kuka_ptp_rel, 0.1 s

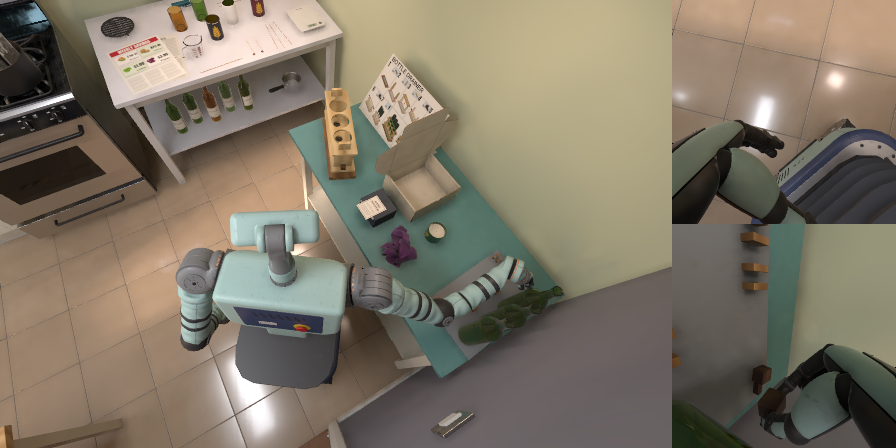R joints -1 49 51 67 25 -77 -3, 177 -853 879, -57 -44 -70, 72 -67 -17, 9, tips 12 24 104, 13 55 105, 5 37 53. L joints -29 13 -4 63 64 -35 59, 32 267 469, 15 -77 -62, -1 -63 78, 81, tips 13 10 103, 18 -89 104, 3 -90 105. Torso joints 252. Base. Camera -192 -127 2036, 43 1 -90, 11 -99 4

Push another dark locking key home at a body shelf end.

R: PTP_REL {A1 -0.92, A2 -2.51, A3 0.00, A4 6.62, A5 2.15, A6 -3.42, A7 -0.33}
R: GRIP(0.0)
